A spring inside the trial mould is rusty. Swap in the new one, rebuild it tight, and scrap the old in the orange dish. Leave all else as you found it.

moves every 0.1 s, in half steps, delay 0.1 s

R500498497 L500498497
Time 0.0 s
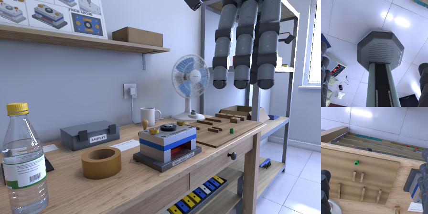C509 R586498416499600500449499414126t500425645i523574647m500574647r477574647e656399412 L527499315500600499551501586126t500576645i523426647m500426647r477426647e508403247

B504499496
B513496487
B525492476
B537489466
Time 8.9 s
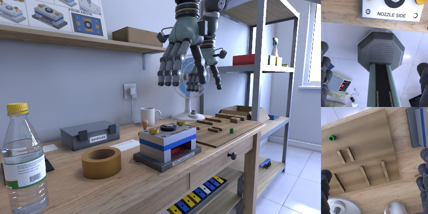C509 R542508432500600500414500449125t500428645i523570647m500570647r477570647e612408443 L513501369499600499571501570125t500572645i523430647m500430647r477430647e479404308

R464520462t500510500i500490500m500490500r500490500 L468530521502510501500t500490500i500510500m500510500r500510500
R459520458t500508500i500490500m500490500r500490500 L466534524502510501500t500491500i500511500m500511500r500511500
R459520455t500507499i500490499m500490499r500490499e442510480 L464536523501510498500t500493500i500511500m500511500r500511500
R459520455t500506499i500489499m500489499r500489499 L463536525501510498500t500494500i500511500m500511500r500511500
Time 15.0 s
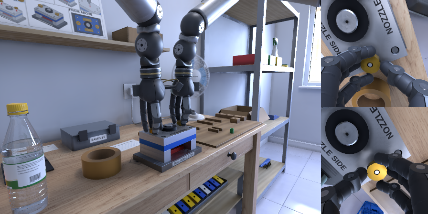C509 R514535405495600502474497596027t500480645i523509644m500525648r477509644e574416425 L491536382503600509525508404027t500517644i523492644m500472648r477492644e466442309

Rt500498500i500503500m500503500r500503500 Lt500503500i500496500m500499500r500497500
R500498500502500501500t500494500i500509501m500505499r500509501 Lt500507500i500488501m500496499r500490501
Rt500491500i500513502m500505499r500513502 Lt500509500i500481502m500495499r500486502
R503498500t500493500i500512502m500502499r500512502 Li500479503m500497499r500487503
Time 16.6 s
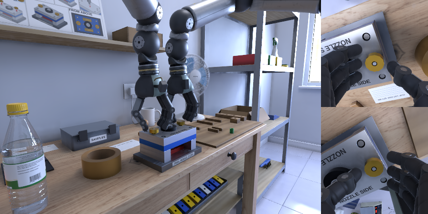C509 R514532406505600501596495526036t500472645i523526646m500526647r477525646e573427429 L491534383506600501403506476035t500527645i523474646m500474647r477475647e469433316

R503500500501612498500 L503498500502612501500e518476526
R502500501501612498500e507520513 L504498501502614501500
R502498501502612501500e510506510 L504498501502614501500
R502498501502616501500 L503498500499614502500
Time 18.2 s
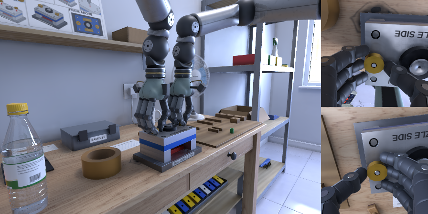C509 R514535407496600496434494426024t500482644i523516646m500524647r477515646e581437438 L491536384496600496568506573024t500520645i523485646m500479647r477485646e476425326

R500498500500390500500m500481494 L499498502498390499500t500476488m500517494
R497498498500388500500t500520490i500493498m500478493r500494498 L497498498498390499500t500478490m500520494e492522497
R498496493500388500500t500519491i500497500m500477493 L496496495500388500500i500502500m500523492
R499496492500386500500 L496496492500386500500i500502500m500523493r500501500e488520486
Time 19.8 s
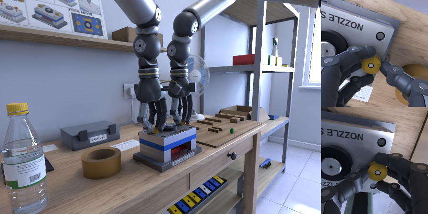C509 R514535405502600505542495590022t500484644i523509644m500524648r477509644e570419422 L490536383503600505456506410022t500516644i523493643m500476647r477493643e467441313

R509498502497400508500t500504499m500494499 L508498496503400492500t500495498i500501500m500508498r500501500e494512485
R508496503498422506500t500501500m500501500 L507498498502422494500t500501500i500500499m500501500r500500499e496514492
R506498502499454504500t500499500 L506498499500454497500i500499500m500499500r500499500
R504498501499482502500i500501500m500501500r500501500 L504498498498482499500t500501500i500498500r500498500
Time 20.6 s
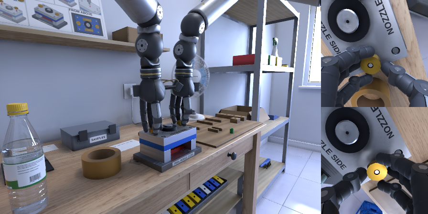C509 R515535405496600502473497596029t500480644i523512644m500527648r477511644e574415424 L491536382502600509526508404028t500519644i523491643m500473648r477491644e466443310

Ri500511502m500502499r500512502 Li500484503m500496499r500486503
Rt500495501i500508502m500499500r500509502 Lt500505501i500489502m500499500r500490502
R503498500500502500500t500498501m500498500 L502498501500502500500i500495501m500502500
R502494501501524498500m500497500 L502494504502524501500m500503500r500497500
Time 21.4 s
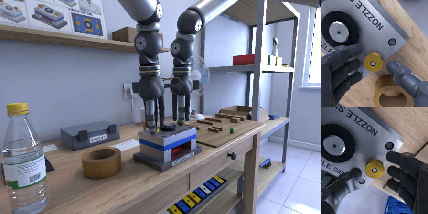C509 R514533406500600504520496598036t500472645i523525647m500526647r477525647e573417424 L491534383503600507479507403037t500527645i523475646m500473647r477475646e466440311

R501496498501612498500 L502496501500612503500e509476515
R501500498501614498500 L503498500502616501500
R502500501501614498500 L503498500502614501500
R502500501500616500500 L504498501502614501500e514476524
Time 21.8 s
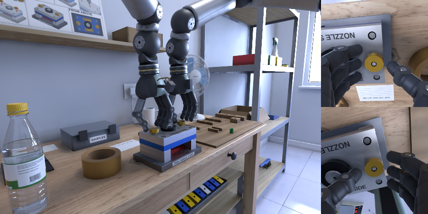C509 R514533405505600502587494549036t500472645i523526647m500526647r477526647e572424427 L491534383506600503412506453036t500527645i523475646m500474647r477474646e468435315

R503500500500612500500 L504498501500614503500
R503500502500612500500 L504498501500614503500
R503498502503614500500e509530517 L503498500500614500500
R503498500501614498500e509514512 L503498500500614500500e522472527
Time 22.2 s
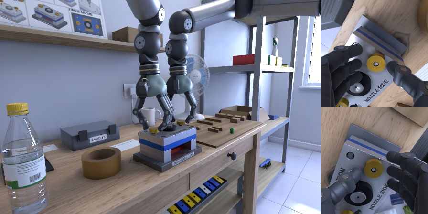C509 R514533406505600497593494464036t500472645i523526647m500526647r477526647e574432432 L491534383505600498407506537036t500527645i523475646m500474647r477474646e471429319

R501498498500614500500e510506510 L503498500502614501500
R502498501502612501500 L503498500502612501500
R504500501502612501500 L504498498502612501500
R504500501500614500500e512514514 L504498498502614501500e512492514
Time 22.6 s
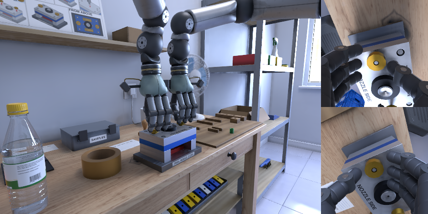C509 R514532406501600495534495406036t500472645i523526647m500526647r477526647e577435435 L491534383502600494468506595036t500527645i523475646m500474647r477474646e476423324

R504498501500616500500t500502500i500498500m500498500r500499500e508502506 L503498500502616501500t500498500m500501500
R504502498500614500500t500505500i500495500m500495500r500495500 L502504497500614500500t500495500i500504500m500505500r500504500e501506506
R504508498500612500500t500509500i500492500m500491500r500492500e505514506 L501506498502612501500t500492500i500507500m500508500r500507500e496514505
R503510500501598498500t500506500i500494500m500494500r500490500e499514502 L501510498502598501500t500495500i500510500m500510500r500510500
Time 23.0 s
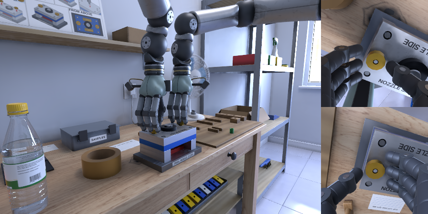C509 R514533406497600495450494414031t500475645i523523647m500523647r477523647e580438438 L491534383497600495552506585031t500525645i523476646m500476647r477476646e478421326

R503508500501576498500t500506500i500494500m500499500r500495500e499526504 L501510498502576501500t500494500i500504500m500505500r500504500e496514502
R506508502500524500500t500503499i500498499m500496498r500499499e504518505 L503506500499524502500t500500499i500504500m500500499r500504500e489530501
R506504505500466500500t500512495i500494498m500490497r500496498 L505504504500466500500t500492497i500502499m500505498r500502499
R504500505500422500500t500520491i500490496m500483495r500491496 L503502502500422500500t500482493i500507497m500512496r500507497
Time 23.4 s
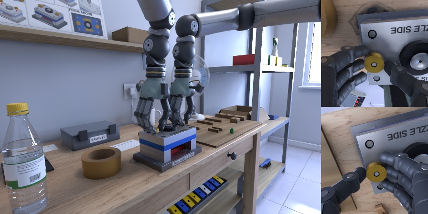C509 R514535406495600497423494437026t500480645i523517646m500523647r477517646e581441439 L491536384495600496579506561026t500522645i523483646m500479647r477483646e476424326

R500500503500398500500t500523489i500489496m500480494r500489496 L502500501498396499500t500475489i500511496m500518495r500511496
R499498502499386502500t500520490m500479493e485474483 L500498500498386499500m500518494e491526498
R498498499500386500500t500520491i500495498m500476492r500495499 L497498498498386499500t500478490i500507498m500521493r500507498e492520497
R498498496500386500500t500518492 L496498495500386500500m500523492r500504499e492518494
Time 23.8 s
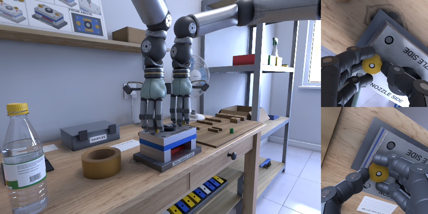C509 R514535407499600494488494401022t500486643i523506642m500525648r477507642e580437438 L491536385499600494514506599021t500517644i523493643m500477647r477493643e474429325

R498498493500386500500t500517492i500499500 L496498495500386500500
R501498493500384500500t500516493 L498498493500384500500t500481492m500522493r500501500
R501498493500386500500t500515494i500501501m500477493r500501501 L497498490500386500500t500482492i500499500r500499500
R502498491502384501500t500514494i500502501r500502501e475466463 L500498490498386499500t500483493i500499501m500521493r500498501e486524479
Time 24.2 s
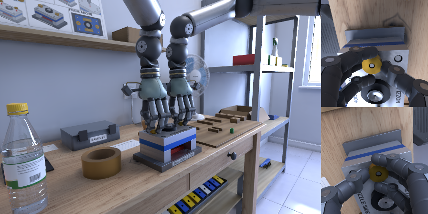C509 R513535407503600495568494427022t500485643i523505642m500525648r477505642e575431432 L490536385504600496433506574021t500517644i523495642m500478647r477495642e472434322

R503498492502384501500t500513495m500479494 L500498490498384499500t500483493e492504484
R505498491500386500500t500512495i500502501m500481494r500502501 L500498490498384499500i500499501m500520494e490506480
R506498492500386500500t500511496i500502501m500480494r500502501 L503500490500386500500t500484494e489516479
R505498494500384500500i500502501m500481495r500502501e490478474 L503500490498386499500t500485494i500499500r500499500e489522481
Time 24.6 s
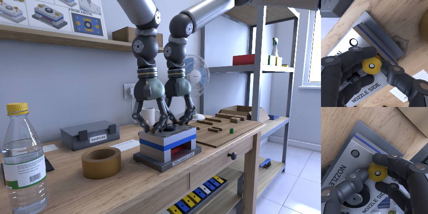C509 R513535406506600499600494504022t500484644i523507643m500524648r477507643e571423425 L490536384506600500400506497022t500517644i523494643m500477648r477494643e469437317

R506498495500384500500t500510496i500502501m500482495r500502501e495494491 L506500489498386499500t500487495m500520494r500498501e491524483
R508498496499386502500m500483495e500500500 L507500491498386499500t500488495i500498501m500518494e494514488
R510500497499388502500t500509496i500502500m500484495r500502500e503496500 L508500493498386499500t500489496i500498501r500498501e495508494
R510498497499386504500t500509497i500502500m500483495r500502500e510498510 L508500493500388497500t500490496m500519494e498498493
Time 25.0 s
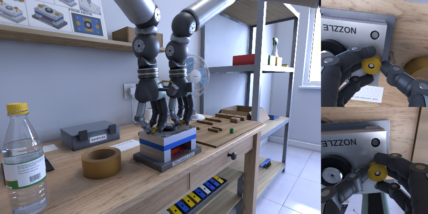C509 R513535405504600504561495579023t500483644i523509644m500523648r477509644e570419422 L490536383504600505438506422022t500516644i523493644m500477648r477492644e467441313

R510498500497386508500t500507497m500486496e519494518 L508498493502388494500t500491497m500517495e496502489
R509498502497402508500t500503499i500500501m500494499r500500501e517488511 L506498495502402491500t500496499m500507498e494512488
R507498501498422506500t500501500i500499500m500501500r500499500 L507500498501422493500t500501500i500501500m500501500r500501500e495512491
R506498499500454503500t500500499i500499500r500499500 L505500496500454497500i500500499m500499500r500499500
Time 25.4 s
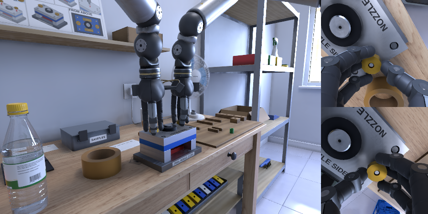C509 R514535405496600503487497599024t500482645i523510645m500523648r477510645e573417424 L491536382503600509512509401023t500517644i523492644m500476648r477491644e466441310

R504498501499484502500t500499500i500501500m500501500r500501500 L504498498500482500500t500501500i500499500
Lt500501500i500498500m500500499r500498500
R502500501500500500500t500498500i500503500m500502500r500503500 Lt500503500i500497501m500499500r500497500
Rt500494500i500510501m500505500r500508501 Lt500506500i500491501m500496499r500492501
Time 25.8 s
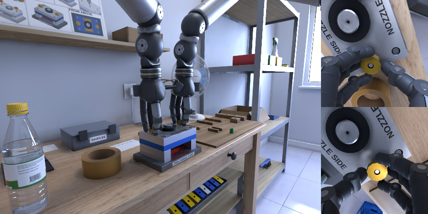C509 R515535405495600501473497596027t500481645i523510644m500525648r477511645e575415424 L491536382502600509526509404027t500518644i523491644m500474648r477490644e466442310

R501498498t500490500i500514501m500505499r500513501 Lt500508500i500486502m500495499r500487502
Rt500492500i500512501m500502498r500512501 Lt500507500i500487502m500497499r500488502
Rt500496500i500508501m500499499r500508501 Lm500500499r500491501
R503498500500502500500m500497499r500504501 L502498501500502500500i500495501m500503499r500495501
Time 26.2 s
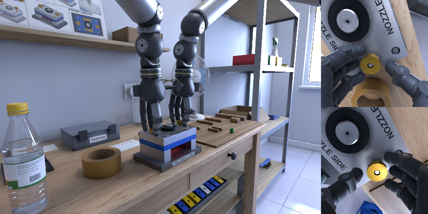C509 R515535405495600502473497596039t500473645i523523646m500529647r477523646e574415424 L491536382502600509526509404038t500525644i523478646m500470647r477478646e466442310

R502494501501524498500i500502501m500497500 L500494503499524502500m500504500r500497501
R499490504500552497500 L501490506499552504500
R499488504501580496500r500501500 L502488504499580507500m500502500
R500490500503602492500 L503488502497602508500i500499500e510474520
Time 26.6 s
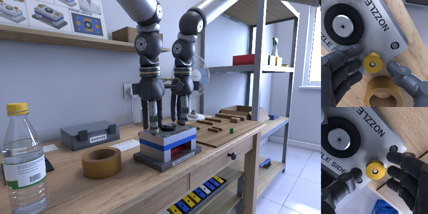C509 R514534406498600503500497600036t500473645i523526647m500526647r477525647e574416424 L491535383503600508499508400036t500527644i523475646m500473647r477475647e466441311

R501492498503612492500 L504492501498612506500e511474521
R501496498502612497500 L502496501500614503500t500501500e511478519
R501500498503614500500 L502498501502614501500
R503500500500614500500 L504498501502612501500
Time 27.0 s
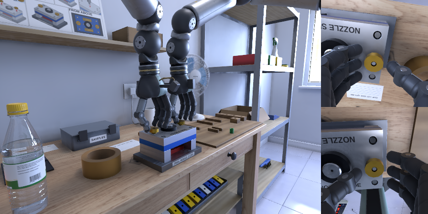C509 R514532405505600503575494566036t500473645i523526647m500526647r477526647e572422426 L491534383505600504424506435035t500527644i523474646m500474647r477475647e468436314

R502500501500614500500 L504498501500614503500e514478524
R503500502500614500500e505530516 L503498500499616502500
R503498502500612500500 L503496500500614500500
R503498500502612501500 L503498500502612501500
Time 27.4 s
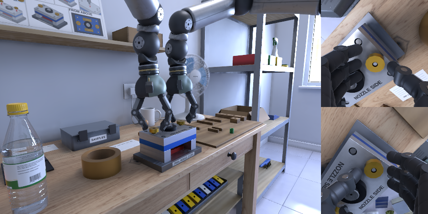C509 R514532406505600498599494485036t500473645i523526647m500526647r477526647e573429430 L491534383506600499402506516036t500528644i523474646m500474647r477475647e471430318

R503500500503614500500e509524515 L503500500502612501500e522472530
R503500500501614498500e510514513 L503498500502616501500
R502498501500614500500 L503496500502614501500
R504500501500614500500e515528519 L506498499502614501500
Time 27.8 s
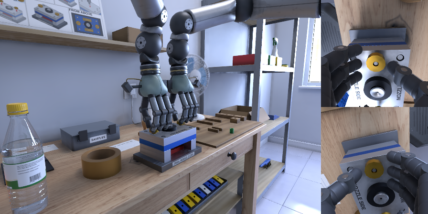C509 R514532406503600495553495415036t500473645i523526647m500526647r477526647e576434434 L491534383503600495449506586036t500528644i523474646m500474647r477475647e475424323

R504500501500614500500e511508511 L503500500502614501500e511496516
R503498500500614500500t500501500i500499500m500499500r500499500 L503500500502614501500i500501500m500501500r500501500e505502509
R503502500501614498500t500504500i500495500m500495500r500495500e510518510 L501502496500614500500t500496500i500504500m500504500r500505500e501508506
R504508498501614498500t500508500i500492500m500492500r500492500e504508505 L502506497500614503500t500493500i500508500m500508500r500508500e499508504
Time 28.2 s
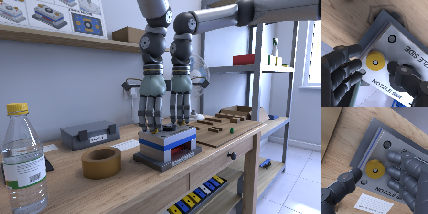C509 R514533406498600495469494405035t500473645i523525647m500526647r477525647e580438438 L491534383498600495532506595035t500527644i523475646m500474647r477475647e478421326

R504508498502598501500t500510500i500490500e500502500 L501510498502598501500t500490500i500510500m500510500r500505500
R504508498502576501500t500505499i500498499m500498499r500498499e504524505 L501510498500576500500t500496500i500505500m500505500r500505500e496512502
R506506502500524500500t500510495i500497498m500493497r500496498 L504506498500524500500t500502500i500505500m500500499r500505500e490526500
R505506506498466499500t500518491i500494496m500487495r500492496 L506504502500464500500t500493498i500502499m500505498r500504499
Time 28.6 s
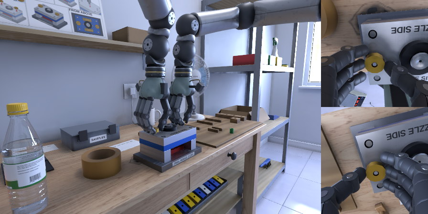C509 R514534406495600497419494442026t500480645i523518646m500523647r477519646e581440439 L491536383495600497583506556025t500523645i523483646m500480647r477482647e477422326

R502502507500422500500t500520491i500491497m500484495r500491497 L502500504500422500500t500483493i500507497m500511496r500508497
R500500503500398500500t500519492i500491497m500480494r500491497 L502500504498398499500t500480492i500507496m500512496r500508496
R497498500500388500500t500517493m500478494e482472481 L500498503498388499500t500481492i500507497m500514496r500507497
R497498498500386500500i500496499m500477493r500496499 L498498499500386500500t500481492i500505498m500517495r500505498
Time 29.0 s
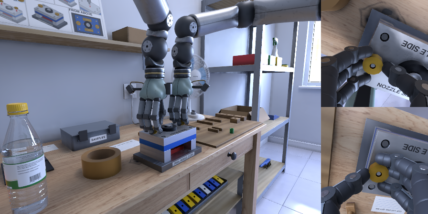C509 R514535407498600495467494406022t500485642i523509642m500525647r477509643e580439439 L491536384498600494535506594022t500518643i523490643m500478647r477490644e475428326

R496500495500384500500i500497500m500475493r500497500 L496498495500384500500t500481491i500504499m500519494r500504499e490516490
R498498493500384500500t500517492m500475492 L496498495500384500500t500480491i500505499m500522493r500504499
R498498493500386500500r500498500 L498498493500386500500
R501500493500384500500e474468465 L498498493498386499500
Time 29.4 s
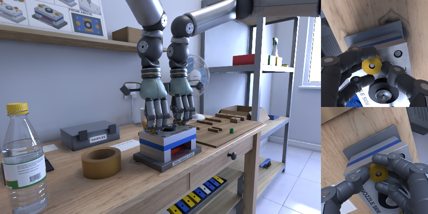C509 R513535407502600495550494414022t500485643i523506642m500525647r477506642e576432434 L491536385503600495451506587021t500517643i523495642m500478647r477495642e473432323

R502498491502384501500 L499498492498384499500t500480491r500502500e488524483
R502498491502386501500 L500498490500386500500m500523493r500501500e490504480
R505498491500386500500 L501498488500386500500t500481492e492504481
R506498492499386502500 L503498490498386499500t500483493i500499501m500522493e489516479
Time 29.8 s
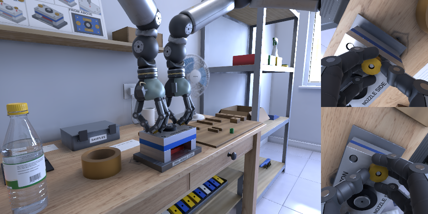C509 R512535406506600499598494483022t500485643i523506642m500524647r477505642e572424426 L490536384506600499402506519021t500516643i523496642m500477647r477497642e470436319

R506498492499384502500e490480477 L505498491498386499500t500484494r500499501e489524481
R508498493500386500500e495494491 L506498489500388500500t500486494i500498501m500522493r500498501e491524485
R509498495500386500500t500517493i500499500e500502500 L507498491498386499500t500487495i500498501m500520494r500497501e493514489
R510498497499386502500e503496502 L508498493498386499500t500489496i500497501m500518495r500497501e501508496
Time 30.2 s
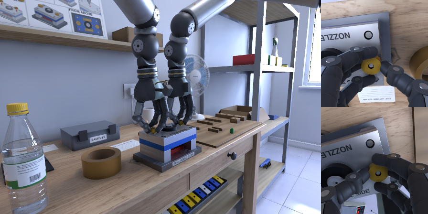C509 R513535405505600503576494564022t500485643i523506642m500524647r477505642e570419421 L490536383505600504423507437022t500516644i523495643m500476648r477496643e467440314

R511498499499386504500e513496513 L508498493500386497500t500490496m500517495e499496494
R512498501497388508500t500515494m500479494e521494519 L508498493502388494500t500492497m500516496e496500489
R510498503497402508500t500506498m500491498 L508498496502402494500t500497499i500501500m500507499e494512488
R508498503498420506500t500500499i500501500m500501500 L507498498501422493500t500501500m500501500r500501500e498512496
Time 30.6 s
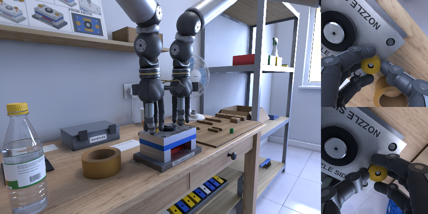C509 R514535405498600503502497600022t500484644i523505642m500524647r477505642e572418423 L491536382503600508497509400022t500516644i523493643m500476648r477493643e466441311

R506498502499452504500t500500499r500501500 L504498498501454496500i500501500m500500499r500500499
Rt500500499i500502500m500501500 L503498500500482500500t500501500i500499500r500499500
Ri500502500m500501500r500502500 Lt500501500i500498500m500500499
Rt500499500i500503501m500502500r500503501 L503498500500500500500t500503500i500497500m500499500r500497501
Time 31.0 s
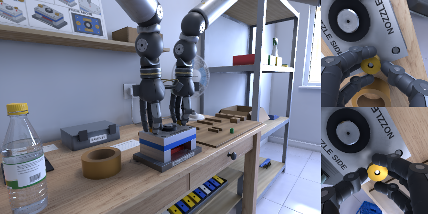C509 R515535405495600502473497596026t500482644i523506642m500526647r477506642e574415423 L491536382502600510526509404026t500517644i523494643m500474648r477493643e466442310

Rt500494500i500509502m500505500r500510502 Lt500507500i500491501m500495499r500491501
Rt500490500i500515503r500515503 Lt500510500i500485502m500494499r500485502
Rt500491501i500515503m500502499r500515503 Lt500507500i500485502m500497499r500485502
Rt500495501i500511502m500500499r500511502 Lt500504501i500489502m500501500r500489502
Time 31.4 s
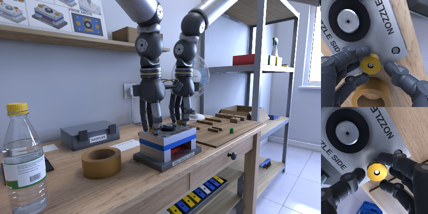C509 R515535405495600502473497596037t500476644i523516644m500530647r477516644e574415424 L491536382502600510526509404037t500524644i523483645m500469647r477483645e466442310

R503498500500502500500i500507502m500498500 L503498500500502500500t500502501m500503500
R502496501500522497500m500498500r500504501 L500496503499524502500i500497501m500504500
R500492503501552496500m500497500 L501490506499552504500
R500490503502582494500i500501500 L501488506499580507500m500503500
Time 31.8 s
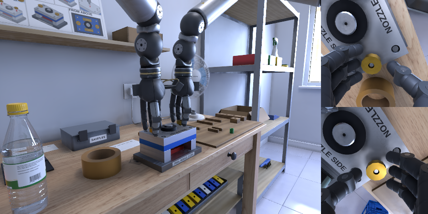C509 R515534405497600502486497599038t500472645i523525647m500528647r477525646e574415424 L491536383503600509513508401037t500527645i523475646m500472647r477475646e466442310

R500490500505602494500 L503488502497602508500e512474524
R501492498504612495500 L504492501498612506500r500499500e513472525
R501496498501614498500m500499500 L502496501500614503500e511476519
R500500500500614500500 L502498501500614503500
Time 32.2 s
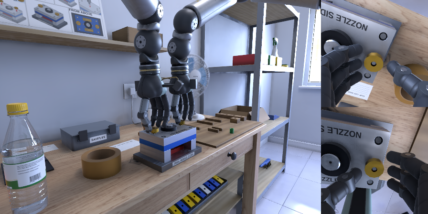C509 R514532405504600504559495580037t500472645i523526647m500527647r477526646e572420425 L491534383504600505440506420035t500527645i523475646m500474647r477475646e468436314

R502500501500612500500 L503498500502614501500
R503500500501614498500 L504498501502616501500
R503500500501614498500 L504498501502616501500e516476525
R502498501500614500500 L503498500500614503500
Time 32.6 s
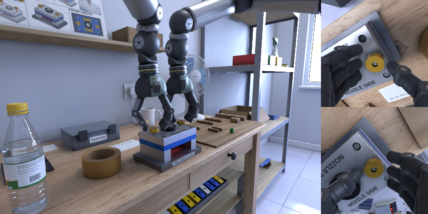C509 R514533405506600500600494508036t500472645i523526647m500526647r477526646e573428429 L491534383506600501400506494035t500527645i523475646m500474647r477474646e470432316

R503498502502614501500e509528517 L503498500500614503500
R503500502500614500500e509514512 L504498501500614500500
R503500500500614500500e510514513 L503498500500614500500
R503498500501614498500 L504498498502614501500
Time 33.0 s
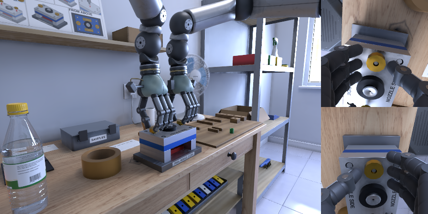C509 R514533406503600495570494429036t500472645i523526647m500526647r477526646e576433433 L491534384504600496431506573035t500527645i523475646m500474647r477474646e474426322

R503498500501614498500e514528518 L504498498502614501500
R504498501502614501500e513508513 L503498500502612501500e513490515
R503498500502614501500t500501500i500499500m500499500r500499500e511504509 L503498500502614501500t500498499i500501500m500502499e504504511
R503502500500614500500t500504500i500495500m500495500r500496500 L502502497500614500500t500495499i500504500m500505499r500504500e502504507
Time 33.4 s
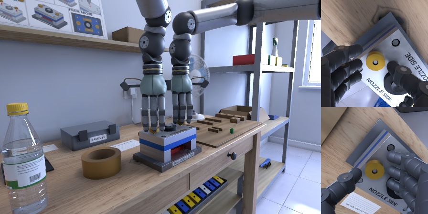C509 R514532406499600495491495401036t500472645i523526647m500526647r477526646e579437437 L491534384499600494510506599035t500527645i523475646m500474647r477474646e477421325

R503508500500614500500t500508500i500492500m500492500r500493500e505510506 L502508497502614501500t500492500i500508500m500509500r500507500e499508504
R506510499500598500500t500510500r500490500e502506501 L501510498502600501500t500490500i500506500m500506500r500510500e496510502
R504508498500576500500t500505500i500495500m500499500r500496500e502522504 L501508498502578501500t500496500i500505500m500504500r500504500e500504503
R506506502500524500500t500499500i500495500r500495500e500520503 L503506500500524500500t500501500i500505500m500499500r500504500
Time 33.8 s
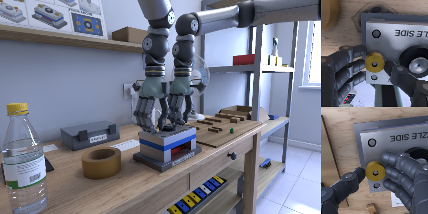C509 R514534406495600497424494436026t500479645i523519647m500523647r477518646e580439439 L491535383496600497578505562025t500522645i523481646m500480647r477481646e477422326

R506504505500466500500t500507498i500497499m500493498r500498499 L503504502500464500500t500496499i500501500m500503499r500501500
R501500506500424500500t500517493i500493497m500487496r500493497 L502502504500422500500t500486495i500505498m500509497r500505498
R500500503500398500500t500525488i500489495m500482494r500489495 L500498503498396499500t500476490i500509496m500514495r500510496
R500498500500388500500m500481494 L500498500498388499500t500475488i500511495m500517494r500511495
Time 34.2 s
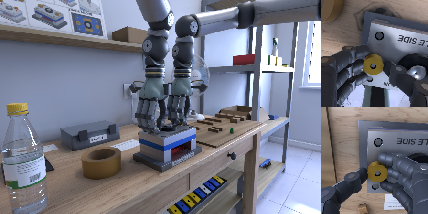C509 R514535407497600495448494415023t500484643i523513645m500524647r477513645e581440439 L491536384497600495554506584023t500519644i523486645m500478647r477485645e476424326

R497498498500386500500i500493498m500479494r500493498e478468476 L498498499500386500500i500508497m500519494r500509497
R496496495500386500500t500518492m500477493 L498498496500386500500t500478490m500521494e487526490
R499496492500386500500t500518492m500476493 L498496493498388499500t500480490m500523493e490516490
R501496493500384500500 L499496492498386499500t500480491
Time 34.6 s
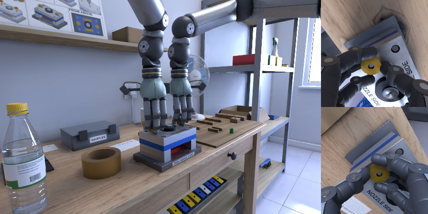C509 R513535407501600494531494405022t500486643i523505642m500525648r477505642e577433435 L491536385502600495470506595021t500516643i523495642m500476647r477495642e473431324

R502496491500386500500 L499498492498386499500t500481492i500500501m500522493r500500501
R502496491500386500500t500516493i500501501m500478494r500501501 L500498490500386500500t500482492i500499501m500521493r500499501e484526478
R505496491502386501500t500515494i500502501m500479494r500502501 L501496488500386500500t500483493r500498501e489520481
R506496492502386501500t500514494i500502501m500480494r500502501 L503498490498386499500t500485494i500498501m500520494r500498501e489520481
